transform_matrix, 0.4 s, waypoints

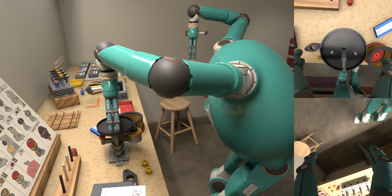R 248 -401 1081, 0 0 -100, 0 100 0, 126, tips 0 -75 146, 12 74 147, -12 74 147. L 461 327 1002, 0 0 -100, 39 -92 0, 126, tips 0 98 130, 12 -97 132, -12 -98 132. Base. Camera 125 1020 1374, 27 -89 -37, -96 -26 -6
right matrix: -1.000 0.001 0.000 0.248 0.001 1.000 -0.003 -0.401 0.000 -0.003 -1.000 1.081; gripper: 0.126; thumb: 0.000 -0.075 0.146; index: 0.012 0.074 0.147; middle: -0.012 0.074 0.147
left matrix: 0.920 0.391 0.005 0.461 0.391 -0.920 -0.003 0.327 0.003 0.004 -1.000 1.002; gripper: 0.126; thumb: 0.000 0.098 0.130; index: 0.012 -0.097 0.132; middle: -0.012 -0.098 0.132
base: 0.000 0.000 0.000

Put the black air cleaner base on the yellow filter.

right matrix: -1.000 0.001 0.000 0.247 0.001 1.000 -0.003 -0.401 0.000 -0.003 -1.000 1.082
left matrix: 0.920 0.391 0.006 0.461 0.391 -0.920 -0.003 0.327 0.005 0.005 -1.000 0.980; thumb: 0.000 0.091 0.134; index: 0.012 -0.093 0.134; middle: -0.012 -0.094 0.134
